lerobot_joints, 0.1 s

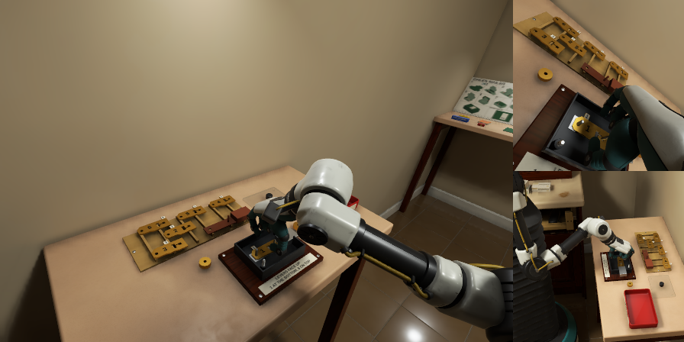R joints -5 21 116 2 -78 35, 408 -354 904, -1 2 -100, 90 -44 -1, 21, tips 17 22 108, 17 72 108, 6 44 65, -10 42 57, -22 41 52. Torso joints 429. Base. Camera 276 65 1313, 33 -82 -47, -90 -42 9
{"j1.pos": -5.1, "j2.pos": 21.1, "j3.pos": 115.5, "j4.pos": 1.8, "j5.pos": -78.1, "j6.pos": 34.8, "grip.pos": 22, "thumb_x.pos": 16.8, "thumb_y.pos": 21.7, "thumb_z.pos": 107.6, "index_x.pos": 16.6, "index_y.pos": 71.9, "index_z.pos": 107.7, "middle_x.pos": 6.4, "middle_y.pos": 44.3, "middle_z.pos": 64.9, "ring_x.pos": -9.8, "ring_y.pos": 42.1, "ring_z.pos": 57.3, "little_x.pos": -22.1, "little_y.pos": 41.2, "little_z.pos": 52.4, "t1.pos": 428.6, "forward.pos": 0.0, "left.pos": 0.0, "turn_left.pos": 0.0}

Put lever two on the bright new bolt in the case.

{"j1.pos": 0.9, "j2.pos": 18.7, "j3.pos": 113.2, "j4.pos": 1.0, "j5.pos": -81.5, "j6.pos": 32.0, "grip.pos": 25, "thumb_x.pos": 16.6, "thumb_y.pos": 19.8, "thumb_z.pos": 107.3, "index_x.pos": 16.3, "index_y.pos": 73.8, "index_z.pos": 107.6, "middle_x.pos": 6.4, "middle_y.pos": 44.4, "middle_z.pos": 71.0, "ring_x.pos": -9.8, "ring_y.pos": 41.1, "ring_z.pos": 61.9, "little_x.pos": -21.6, "little_y.pos": 39.6, "little_z.pos": 56.0, "t1.pos": 428.6, "forward.pos": 0.0, "left.pos": 0.0, "turn_left.pos": 0.0}
